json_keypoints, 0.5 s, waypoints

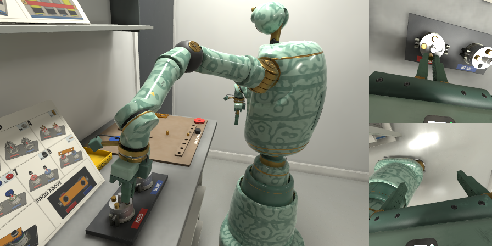R 286 -295 767, 0 0 -100, 28 -96 0, 110. L 252 773 936, 17 4 -99, 25 -97 0, 11. Base. Camera -87 1119 1331, 43 -81 -39, -88 -48 3
{"right": {"points": [285.8, -294.3, 887.4, 268.0, -232.4, 767.1, 303.9, -357.3, 767.7]}, "left": {"points": [231.9, 768.6, 1054.7, 255.8, 758.6, 936.5, 248.1, 788.4, 936.4]}, "base": [0.0, 0.0, 0.000]}

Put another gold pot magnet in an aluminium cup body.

{"right": {"points": [285.0, -294.1, 887.2, 267.6, -232.5, 766.7, 303.5, -357.5, 767.8]}, "left": {"points": [232.0, 768.4, 1044.7, 254.5, 763.6, 926.5, 249.4, 783.4, 926.4]}, "base": [0.2, -0.6, -0.001]}
